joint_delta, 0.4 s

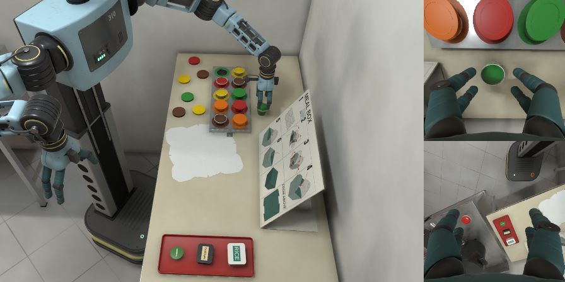R joints 85 114 -72 139 101 -97 -64, 270 -393 372, 0 0 -100, 0 100 0, 112, tips 19 -66 131, 19 66 131, -19 66 131, -19 -66 131. L joints 58 47 -83 57 81 -65 -55, 521 392 71, 0 0 -100, -40 91 0, 60, tips 19 38 131, 19 -38 131, -19 -38 131, -19 38 131. Torso joints 896. Base. Camera 814 -712 1134, -28 58 -76, 90 44 0

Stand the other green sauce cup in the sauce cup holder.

R500499500499500500500500 L499486500481497506495501t501500500i500500500m500499500r500500500 B500500500
